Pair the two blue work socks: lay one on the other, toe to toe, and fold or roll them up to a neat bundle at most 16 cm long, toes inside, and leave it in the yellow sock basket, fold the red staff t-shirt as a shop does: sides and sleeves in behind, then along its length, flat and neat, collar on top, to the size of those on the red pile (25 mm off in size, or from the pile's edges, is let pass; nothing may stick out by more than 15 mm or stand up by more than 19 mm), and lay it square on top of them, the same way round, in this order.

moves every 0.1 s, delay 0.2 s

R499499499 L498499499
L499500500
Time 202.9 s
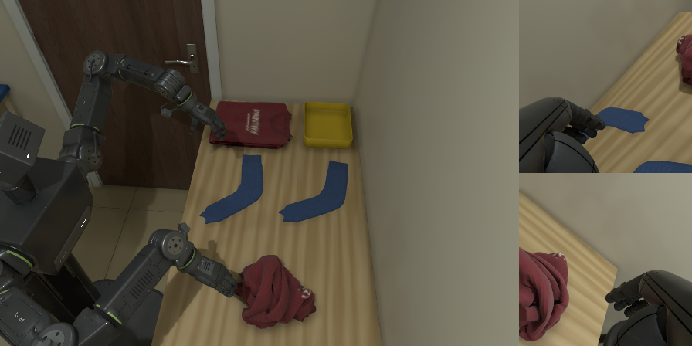C549 R476748367500600500598500480081t513490603i518589604m503589605r489590602l476588586e408709310 L461726482500600500402500520081t513510603i518411604m503410605r489410602l476412586e375695526

L502502503499499499500
L508506508497497498500e507515505
L516512514495495497500e512528509
L524520518493494497500e519541511
L532529520491493497500e523552511
L539540516491492497500e531560507
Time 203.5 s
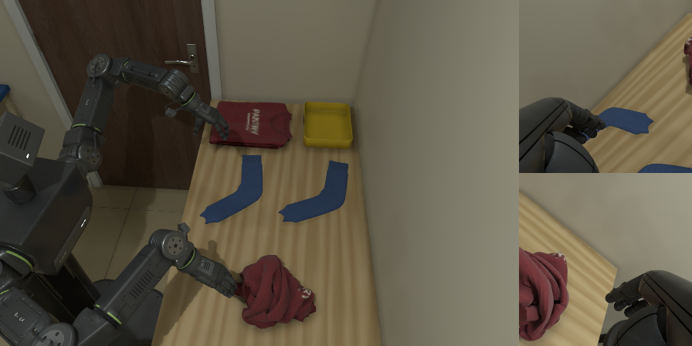C549 R476748367500600500598500480081t513490603i518589604m503589605r489590602l476588586e408709310 L468731487503600493401504514081t513510603i518411604m503410605r489410602l476412586e378703529

L545550507491492498500
R498500499 L550559493492492499500e549574491
L554565476493494500500e555575479
L556565455e561570466
L555562434e565562453
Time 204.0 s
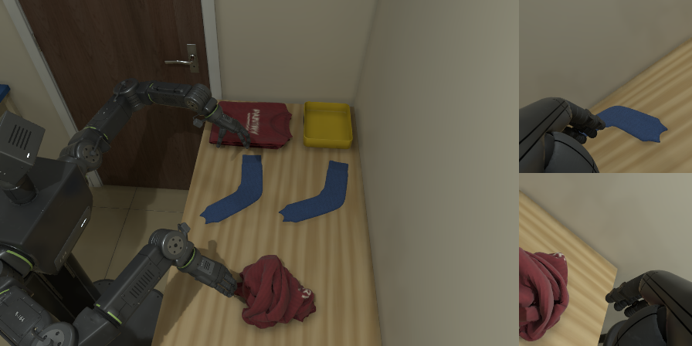C549 R476748367500600500598500480081t513490603i518589604m503589605r489590602l476588586e408709310 L486751489505598481400506504081t513510603i518411604m503410605r489410602l476412586e395731528

L551554416502502499500e565552442
L545544403505504497500e562541434
L537531396507506495500e557530429
L529519396509507493500e550520428
L520508401510508492500e541511431
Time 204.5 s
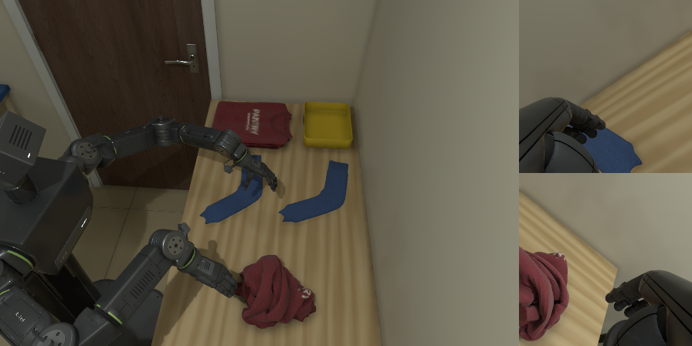C549 R476748367500600500598500480081t513490603i518589604m503589605r489590602l476588586e408709310 L508774456505598483400506507081t513510603i518411604m503410605r489410602l476412586e421752505

L513501411509507491500e533504437
L507496425508506491500
L503494442506505492500
L500495462
L499496480502502497500
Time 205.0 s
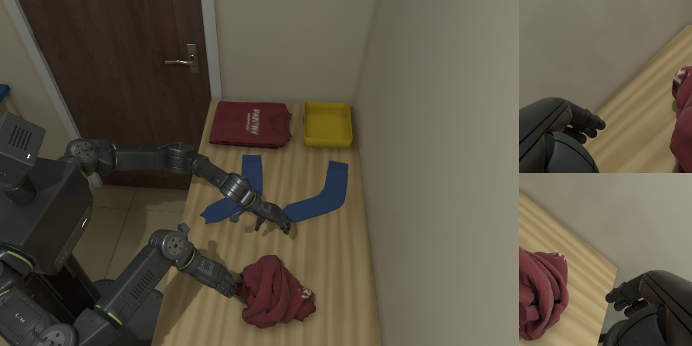C549 R476748367500600500598500480081t513490603i518589604m503589605r489590602l476588586e408709310 L515775419515599496403516519081t513510603i518411604m503410605r489410602l476412586e435754481

hold
hold
hold
hold
hold
hold
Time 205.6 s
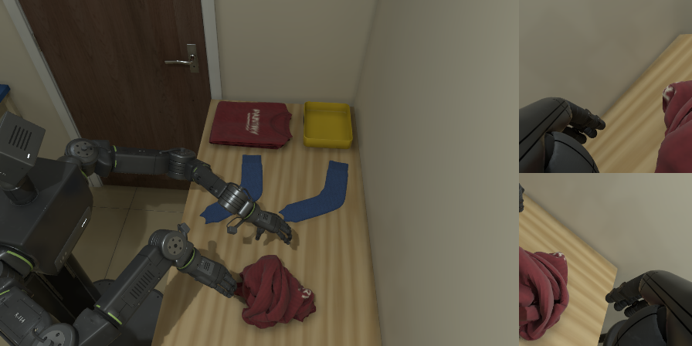C549 R476748367500600500598500480081t513490603i518589604m503589605r489590602l476588586e408709310 L515774416517599497403517520081t513510603i518411604m503410605r489410602l476412586e436754477

L498499500
hold
L498498500
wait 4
R498500501502500500500
R496503506505499502500
R492508513512499505500e500505498
R487511521519499508500e499507496
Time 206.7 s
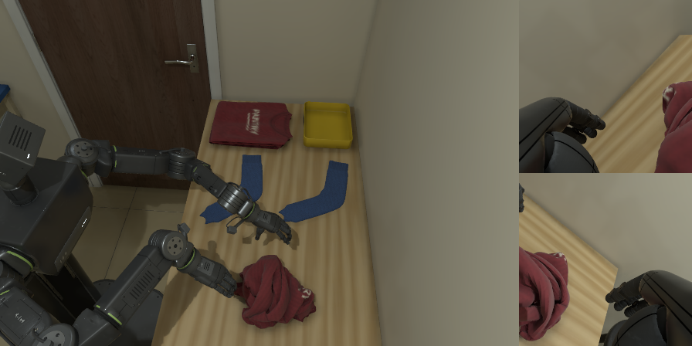C549 R475749368498600503598502480081t513490603i518589604m503589605r489590602l476588586e408709310 L515774416517599497403517520081t513510603i518411604m503410605r489410602l476412586e436754477

R482512529528499512500e497509493
R478510537536500515500e496512491
R475505543544502519500e495516489
R473494547552506522500e493518487
R475481547558511526500e491520485
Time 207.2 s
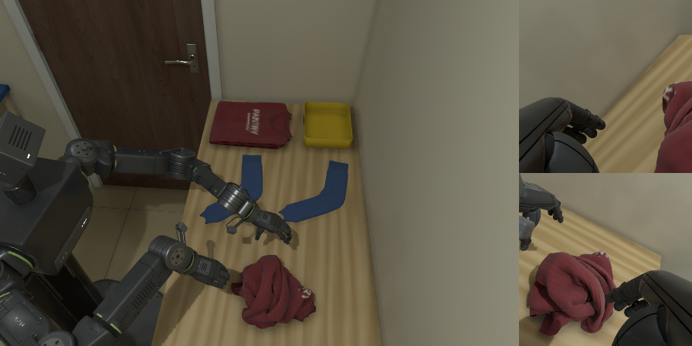C549 R468753382482589541596526486081t513490603i518589604m503590605r489590602l476588586e406713307 L515774416517599496403517520081t513510603i518411604m503410605r489410602l476412586e436754477

R482466542564517530500e490520485
R494452531568524535500e489522485
R509441516572530540500e488524485 Le500502498
R526435500574537547500e490525488
R541437485577541557500e494523492
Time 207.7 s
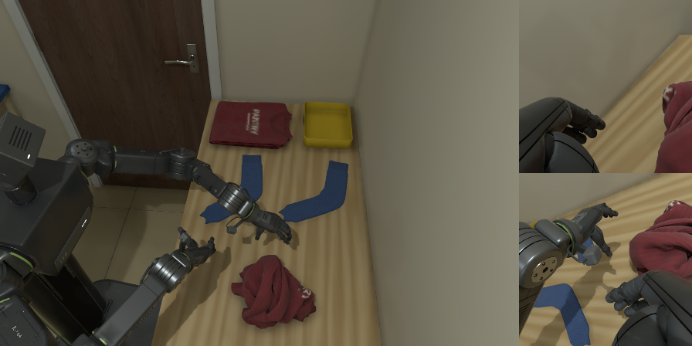C549 R462736400478509597572569510081t513490603i518589604m503590605r489590602l476588586e402721300 L515774416517599496403517520081t513510603i518411604m503410605r489410602l476412586e436755477

R553447475580542569500
R559466469583541580500
R557491467585537586500 L499500501
R547516466586535587500
R534539464584534584500e510519512
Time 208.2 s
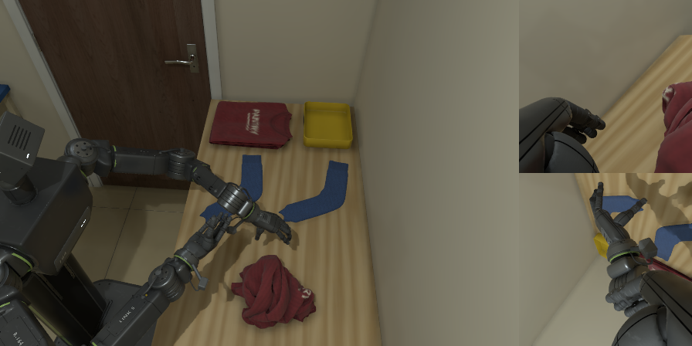C549 R486714390568439541515567573081t513490603i518589604m503590605r489590602l476588586e402727300 L515774416517599497403517520081t513510603i518411604m503410605r489410602l476412586e436754477

R519556461581536580500e507520510
R505568458576539575500e503519506
R490574456569542571500e497521500
R477575456561543566500e493521496
R467569460552543560500e490521494
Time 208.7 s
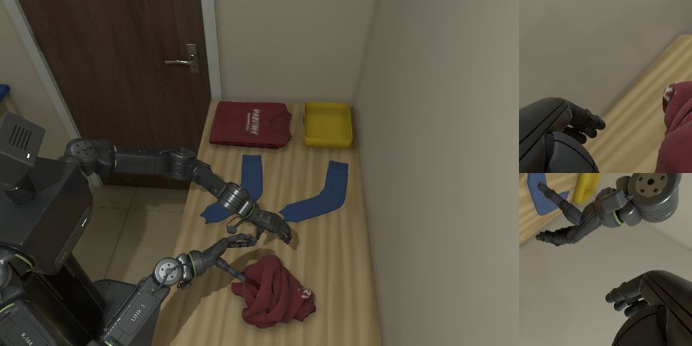C549 R495743369579556474545476586081t513490603i518589604m503590605r489590602l476588586e404736303 L515774416517599496403517520081t513510603i518411604m503410605r489410602l476412586e436754477

R462559465542540553500e489519493
R461547472533535545500e490515494
R465535479524528537500e491513495
R472524486517521527500
R482514492510513517500
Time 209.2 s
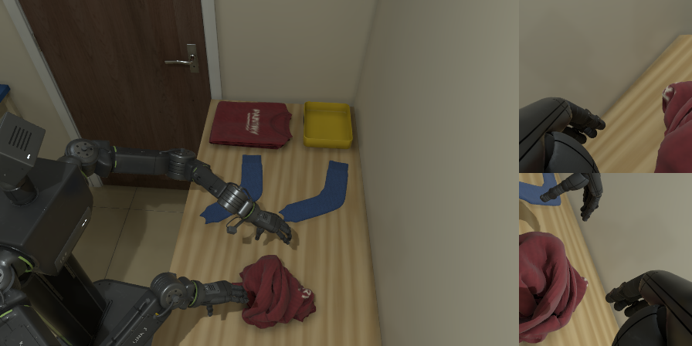C549 R480766357516598492591488540081t513490603i518589604m503590605r489590602l476588586e399743300 L515774416517599497403517520081t513510603i518411604m503410605r489410602l476412586e436755477

R490506496
hold
hold
R499499500500500501500
hold
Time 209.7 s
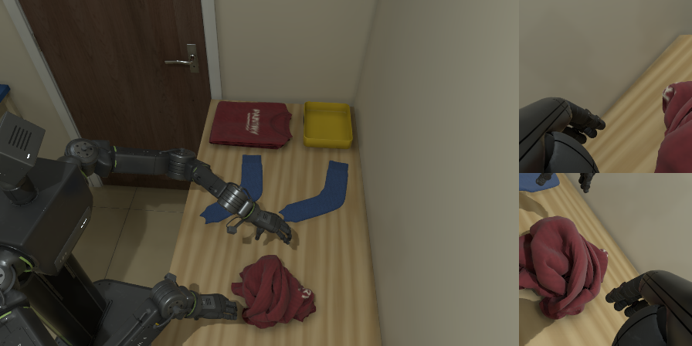C549 R475769355501600500596499528081t513490603i518589604m503590605r489590602l476588586e398745299 L515774416517599497403517520081t513510603i518411604m503410605r489410602l476412586e436755477

hold
B501503501
B502510502
B504520504
B505530506
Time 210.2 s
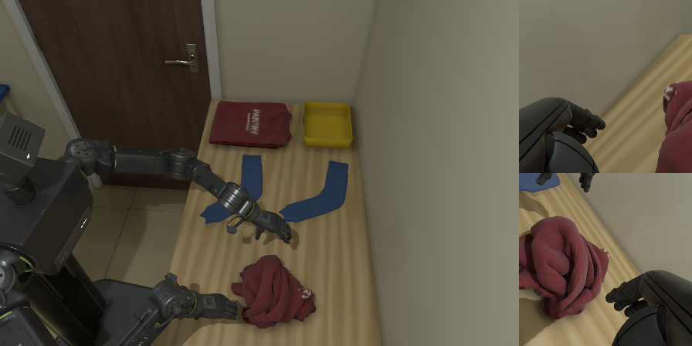C549 R476769357500600501596500529081t513490603i518589604m503590605r489590602l476588586e399744301 L516774418517599497403517520081t513510603i518411604m503410605r489410602l476412586e437755479

B507539508
B509547510
B510554511
B511560512
B512564513
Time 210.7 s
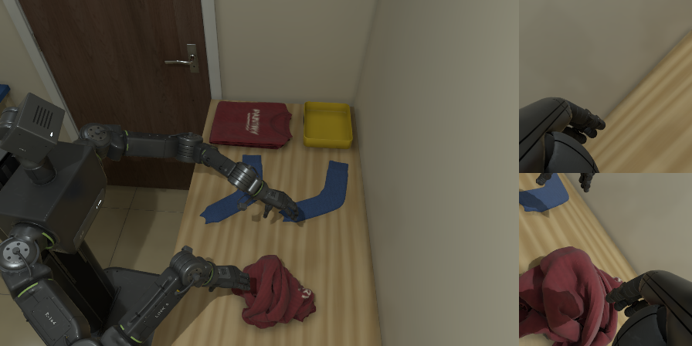C549 R486769382500600500595500532081t513490603i518589604m503590605r489590602l476588586e411744324 L524774444517599497403517516081t513510603i518411604m503410605r489410602l476412586e443755503

B512566513
B512567514
B512566514
B511563513
B510559512
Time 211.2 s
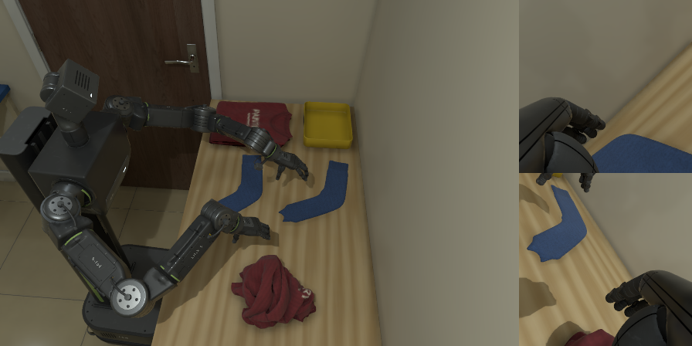C549 R500769424500600500593500537081t513490603i518589604m503590605r489590602l476588586e428744362 L535774488517599498402517512081t513510603i518411604m503410605r489410602l476412586e451755542

B510554511
B509548510
B507540508
B506530506
B504520504
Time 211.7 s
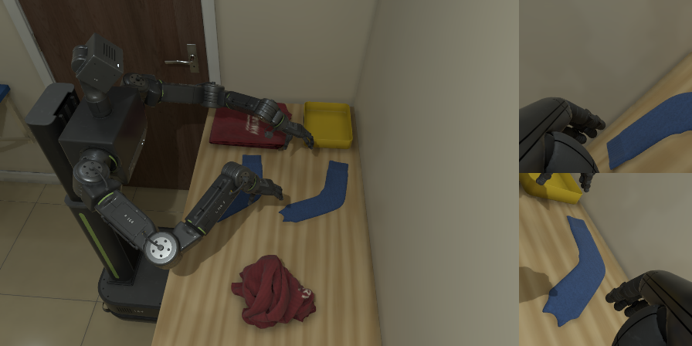C549 R510769457500600500592500540081t513490603i518589604m503590605r489590602l476588586e440744392 L542775523517599498402517508081t513510603i518411604m503410605r489410602l476412586e456755573

B502510502
hold
hold
hold
hold
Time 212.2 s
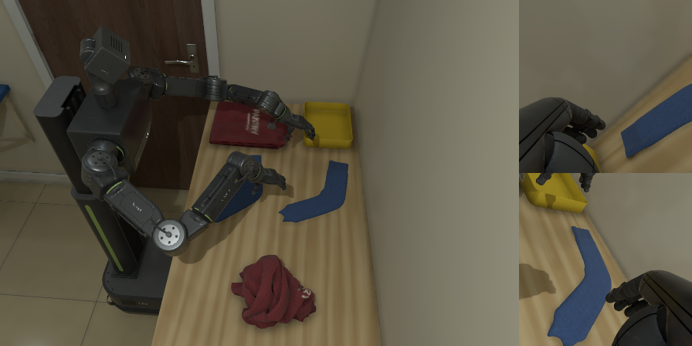C549 R511769463500600500591500541081t513490603i518589604m503590605r489590602l476588586e443744398 L543774528517599499402517507081t513510603i518411604m503410605r489410602l476412586e457755579

hold
B504500500
B513500500
B525500500
B535499500
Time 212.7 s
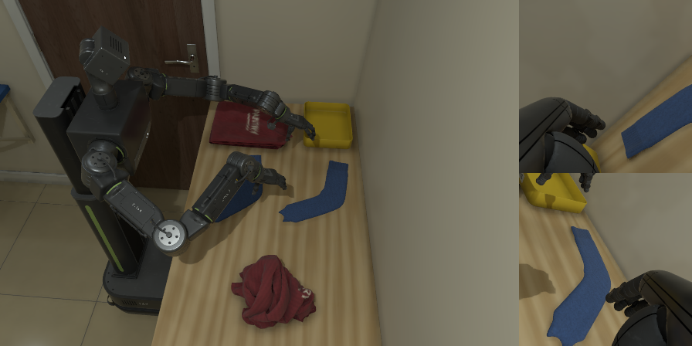C549 R513769463500600500591500541081t513490603i518589604m503590605r489590602l476588586e445745398 L544774529517598499402517507081t513510603i518411604m503410605r489410602l476412586e459755579

B542499500
B543500500
B540500500
B533500501
B523500501
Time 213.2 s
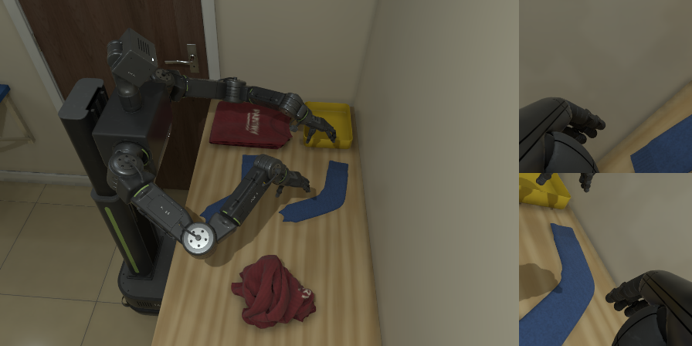C549 R535770461499600500591501541081t513490603i518589604m503590605r489590602l476588586e466745396 L567775527517599499402517507081t513510603i518411604m503410605r489410602l476412586e480755577

B510500500
hold
hold
hold
hold
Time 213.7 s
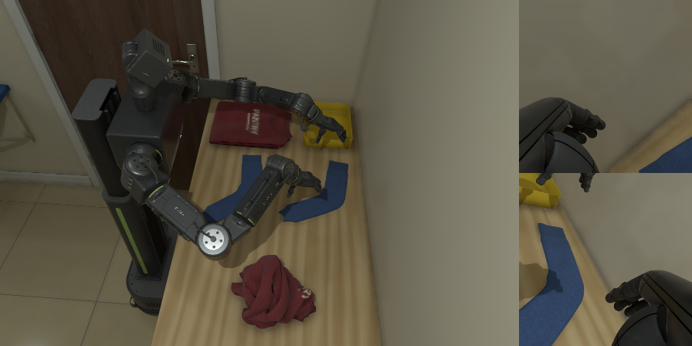C549 R540769461500600500591500541081t513490603i518589604m503590605r489590602l476588586e472744395 L571774527517598499402517507081t513510603i518411604m503410605r489410602l476412586e486755577

hold
hold
hold
hold
hold
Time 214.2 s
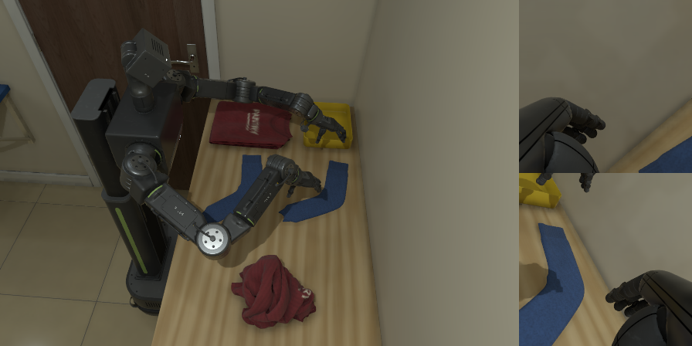C549 R540769461500600500591500541081t513490603i518589604m503590605r489590602l476588586e472744395 L572774527517599499402517507081t513510603i518411604m503410605r489410602l476412586e486755577

hold
R498507502t500502501i500498501m500498500r500498500l500499501e500500500 L502506501500501501500t500498501i500502501m500502500r500502500l500501501
R497515504t500507501i500493501m500492500r500492500l500494503e499498498 L505513502500502501500t500493501i500507501m500508500r500508500l500505503
R496524506500500499500t500511501i500488501m500488500r500488500l500491504e498502498 L508521502500503502500t500489501i500512501m500512500r500512500l500509504
R496529507t500512500i500488500m500488500r500488500 L510526502500504502500t500488500i500512500m500512500r500512500l501509504
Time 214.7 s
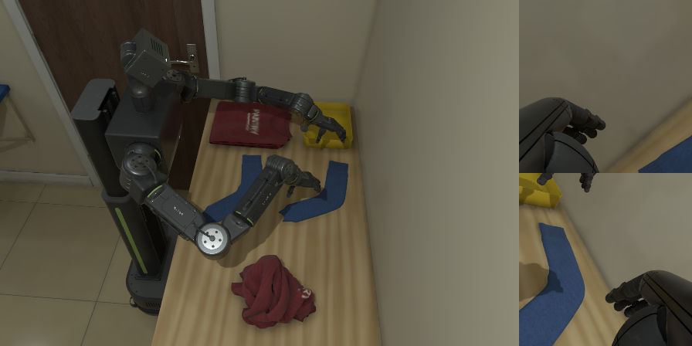C549 R540771462500600500591500541081t513492604i518586605m503587605r490587602l476586587e472744395 L573776527516599499402516508081t513508604i518414605m503413605r490413602l476414587e486755576

R495534508501501499500t500512500i500489500m500488500r500488500l501494503 L511529503501504503500t500488500i500511500m500512500r500512500l501508503
R495537509501501499500t500512500i500489500m500488500r500488500l501492502 L512532503501505503500t500488500i500511500m500512500r500512500l500509502
R494539509501501498500t500508500i500489500m500488500r500489500l500490502 L513534503501505503500t500492500i500511500m500512500r500511500l500509501
R494540509t500513499i500494500m500498500r500495500l500492501 L514535504500505503500t500487499i500506500m500502500r500505500l500507500
R494540509t500501500i500499500m500499500l500499500 L514534504500505503500t500499500i500501500m500501500l500501500
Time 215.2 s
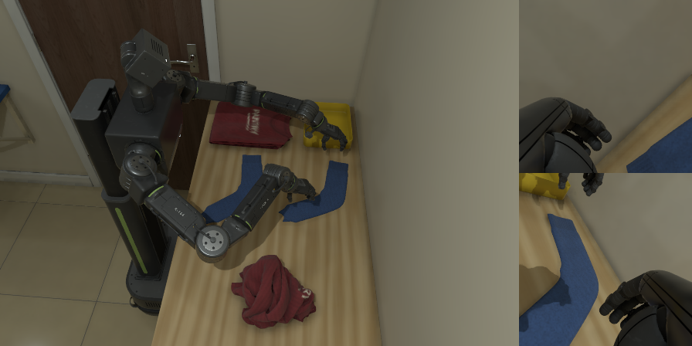C549 R539788465502600501592498540042t513511604i518566605m503566605r490566602l477571592e470750396 L579790528511599499402511515042t513489604i518434605m503434605r490434602l477430592e487757572

R495539509501501499500t500503500i500498500m500498500r500498500l500496500 L514533504501505503500t500499500i500501500m500501500r500502500l500503500
R495537509501501498500t501514497i500489498m500493499 L513532503501505503500t501484497i500512498m500508499l500503500
R495535508t500501500i500498500m500498500l500499500 L512529502501504502500t500499500i500502500m500502500l500502500
R495530507t500510498i500495499m500497499l500499500 L510526502501504502500t500490498i500505499m500504499l500501500
R496525506t499493502i500505501m500501501l500499500 L508521502t499507501i500495500m500499500
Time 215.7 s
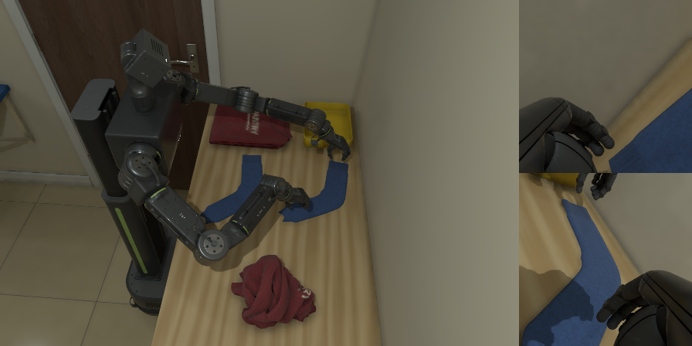C549 R537803469503600502592497539026t513522603i518558605m503562605r490564602l477566592e468759398 L584804529506600498403506522025t513477603i518442605m503438605r490436602l477434592e489758563

R497516505500500499500t500495501m500501500 L505513502500502501500i500497500l500501500
hold
R498502501t500497500
hold
hold
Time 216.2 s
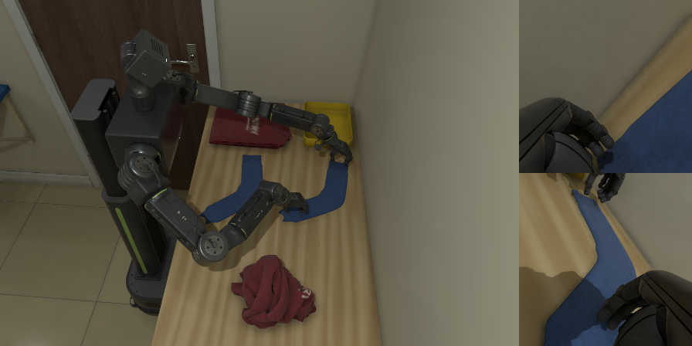C549 R536809470504600502592496539035t513516605i518563606m503564605r490564602l477566592e467762400 L587809530504600498403504525034t512484604i518437605m503437605r490436602l477435592e491756557

hold
hold
hold
L497499500
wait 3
R499501500 L498501501
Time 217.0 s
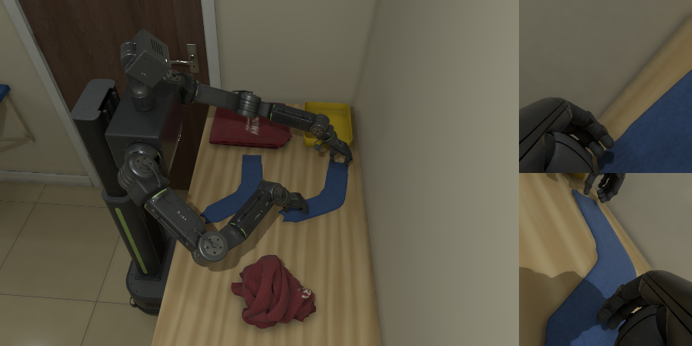C549 R536809470504600502592496539035t513515604i518563606m503564605r490564602l477566592e467762400 L587809530504600498403504525034t512484604i518437605m503437605r490436602l477435592e491756557

R499503500500500501500 L498503501501500501500
R499506500 L498505500
R499507500499500502500 L498507500
R499508500 L498508499500500501500
R499508500 L498508500500500502500
R499508501499500501500 L498507500
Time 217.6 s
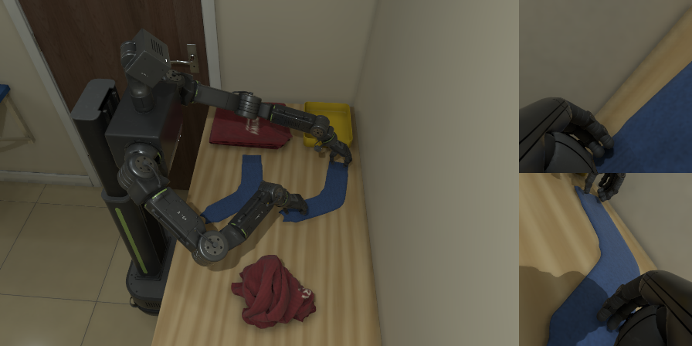C549 R536812470502600501592498539035t513515604i518563606m503564605r490564602l477566592e467763401 L587812530503600499403503525034t512484604i518437605m503437605r490436602l477435592e491756555

R499506501 L498505500501500501500
R499504500 L497503500
L497502500
hold
Rm500499500 Lt501501501i500499501m500499501
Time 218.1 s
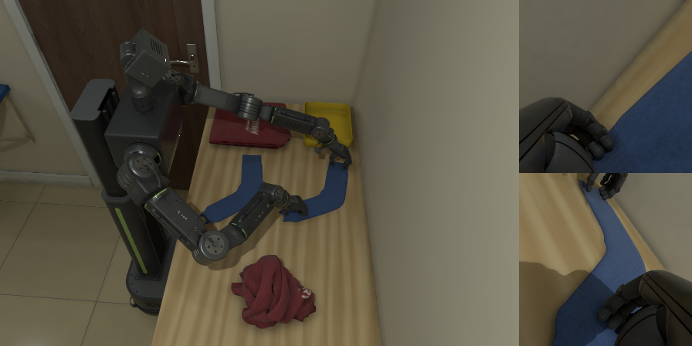C549 R536814470501600500592499539035t512516604i517563606m503564605r490564602l477566592e467764402 L587814530501600500403501525034t512484604i518437605m503437605r490436602l477435592e492754551

hold
Lt501502501
hold
hold
Rm500499501 Li500499500
hold
Ri500500499 Lt502503500
R499502500t501499500 Lm500499500
hold
R499502500500500501500 Li500499499
Ri500500501
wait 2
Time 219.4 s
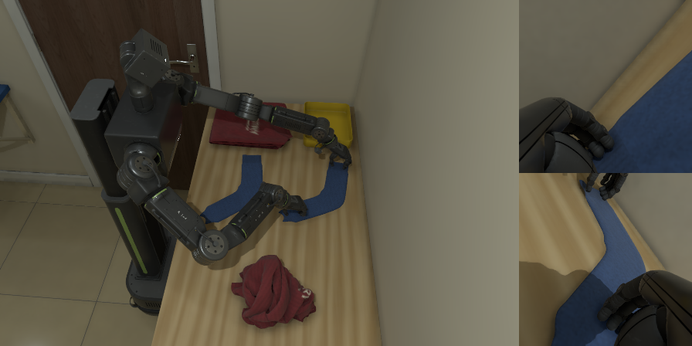C549 R536814470501600500592499539035t513515604i517563605m503563606r490564602l477566592e467764402 L587814530501600500403501525035t513484604i518437605m503437605r490436602l477435592e492754550

Rm500500499
Rt500500501 Li500500501
Lt501503500
hold
Rm500500501
hold
Rt500499500 Lt501502500
hold
Ri501500500
hold
Rt500505500i500496500m500496500r500496500l500497500 Lt500498501i500505500m500503500r500504500l500504500
Rt500506500i500495500m500495500r500495500l500496500 Lt500496501i500506500m500505500r500505500l500505500
Rt500506500i500495500m500495500r500495500l500496500 Lt500496500i500506500r500505500l500505500
Rt500507500i500494500m500495500r500495500l500495500 Lt500494500i500506500m500505500r500505500l500505500
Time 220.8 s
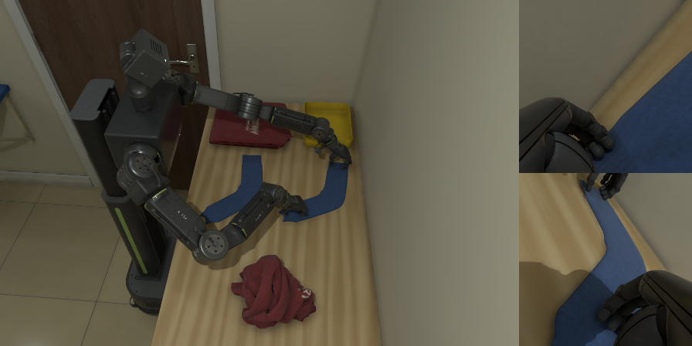C549 R536814470501600500592499539029t512519605i518559606m503560605r490560602l477563592e468764402 L587814530501600500403501525031t513484605i518441606m503440605r490440602l477438592e492754550

Rt500506500i500494500m500495500r500495500l500495500 Lt500494500i500506500m500505500r500505500l500505500
Rt500506500i500494500m500495500r500495500l500495500 Li500506500m500505500r500505500l500505500
Rt500507500i500494500m500495500r500495500l500495500 Lt500494500i500507500m500505500r500505500l500505500
Rt500507499i500494500m500495500r500495500l500494500 Lt500494500i500507500m500505500r500505500l500505500
Rt501508499i500494500m500494500r500495500l500494500 Lt500493499i500507499m500505500r500505500l500505500
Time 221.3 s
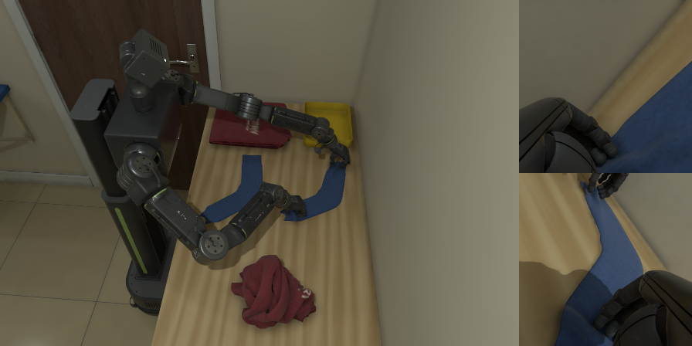C549 R536814470501600500592499539016t512525605i518552606m503554605r490553602l476556592e468764402 L587814530501600500403501525019t512479605i518448606m503447605r490447602l477445592e492754550

Rt501507499i500493499m500494499r500495500l500494500 Lt500493499i500508499m500505500r500505500l500505500
Ri500493500m500494500r500494500l501494500 Lt500493499i500507499m500505500r500505500l500505500
Rt500504500i500494499m500495500r500494500l501494500 Lt500495500m500505500r500506500l500505500
Rt500505500i500494499m500495500r500494500l500494500 Lt500495500i500505499m500505500r500506500l501505500
Ri500494498m500494499r500494500l500494500 Lt500495500m500505500r500506500l501505500
